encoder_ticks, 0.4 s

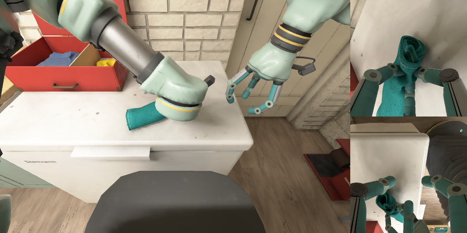R joints 125 49 -104 116 -89 97 64, 408 -187 125, 0 21 -98, -87 49 11, 50, tips 0 -33 147, 29 17 147, -29 17 147. L joints 127 3 -118 128 -137 83 -9, 462 -17 58, 67 -3 -74, -33 -91 -27, 12, tips 0 14 143, 12 -6 145, -13 -5 143. Torso joints 217. Base. Head 0 48. Camera 104 -1 401, 67 0 -75, 0 -100 0
3468,2605,864,3364,1037,3156,2780,50,0,-33,147,29,17,147,-29,17,147,3499,2082,710,3501,488,2998,1944,12,0,14,143,12,-6,145,-13,-5,143,217,0,0,2048,2048,2595

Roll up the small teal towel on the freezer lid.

3468,2605,864,3364,1037,3156,2780,51,0,-33,147,29,17,147,-29,17,147,3469,2133,742,3398,654,2937,1801,9,0,-6,132,-14,8,124,14,7,125,217,0,0,2048,2048,2595
